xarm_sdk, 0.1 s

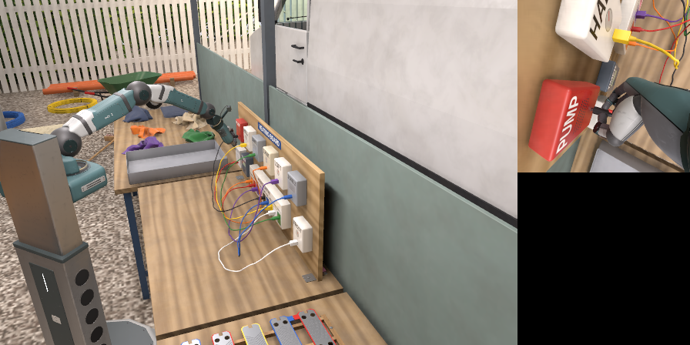R 820 -265 276, 91 9 -41, -33 -44 -83, 2, tips 17 35 105, 18 58 108, 6 45 63. Base. Camera -909 -1314 964, 81 43 -40, 45 -89 -4
arm.set_servo_cartesian([819.7, -264.9, 275.8, -116.2, -21.8, -73.8])
arm.set_gripper_position(17)
arm.move_thumb(17.2, 34.6, 105.3)
arm.move_index(18.4, 57.9, 107.5)
arm.move_middle(6.4, 45.2, 62.9)
base.move(0.0, 0.0, 0.0)

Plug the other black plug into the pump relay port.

arm.set_servo_cartesian([823.0, -266.2, 277.7, -115.9, -21.8, -73.7])
arm.set_gripper_position(0)
arm.move_thumb(19.7, 46.6, 99.3)
arm.move_index(21.6, 43.4, 98.6)
arm.move_middle(6.4, 45.2, 63.0)
